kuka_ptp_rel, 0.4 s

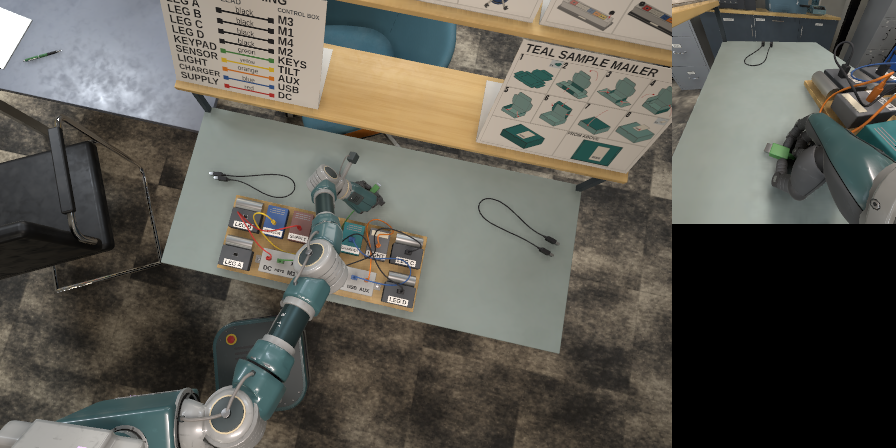R joints 66 35 -117 37 -114 72 -5, 561 -528 857, 33 -39 -86, -78 -63 -1, 7, tips 17 31 106, 18 62 108, 7 44 74, -10 40 66, -21 39 60. Torso joints 848. Base. Camera 258 -381 2155, 16 -1 -99, -12 -99 -1

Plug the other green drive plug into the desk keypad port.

GRIP(0.0)
SET_thumb({thumb_x 2.7, thumb_y 21.6, thumb_z -11.5})
SET_index({index_x 4.3, index_y -19.7, index_z -12.8})
SET_middle({middle_x 0.3, middle_y -0.1, middle_z -2.2})
SET_ring({ring_x -0.1, ring_y -0.1, ring_z -1.9})
SET_little({little_x 0.8, little_y -0.4, little_z -2.6})
